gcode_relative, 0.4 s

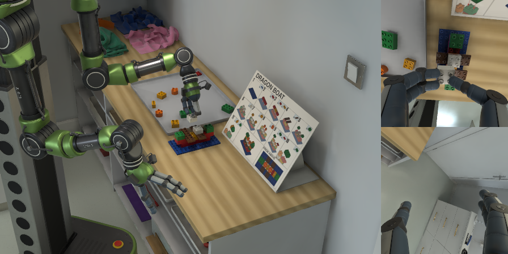R 560 -268 973, 75 -7 -66, 66 -5 75, 126, tips 0 -75 146, 12 74 147, -12 74 147. L 429 333 881, 0 0 -100, 69 -72 0, 14, tips 0 16 130, 12 -16 131, -12 -15 131. Base. Camera 1057 -1452 2106, -28 78 -56, 94 33 0

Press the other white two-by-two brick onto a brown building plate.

T1 G91 G1 X-0.1 Y-0.4 Z-0.1
T2 G91 G1 X-1.5 Y-16.6 Z-17.6 A0.0 B-0.1 C-1.0 S0.0
